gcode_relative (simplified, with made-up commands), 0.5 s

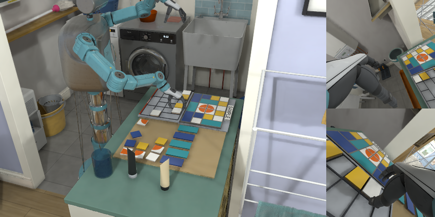R 558 -258 62, 7 -2 -100, 96 -26 8, 63, tips 14 8 124, 21 85 126, 4 86 126. L 538 63 497, 0 0 -100, -100 0 0, 96, tips 15 12 123, 21 -106 124, 4 -106 125. Base. Camera 550 -1942 1084, -4 85 -52, 100 4 -1

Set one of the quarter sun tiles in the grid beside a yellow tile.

T1 G91 G1 X-26.4 Y-98.6 Z0.6 A0.1 B1.4 C-2.0 S63.4
T1 M100 (thumb) 0.9 0.8 0.1
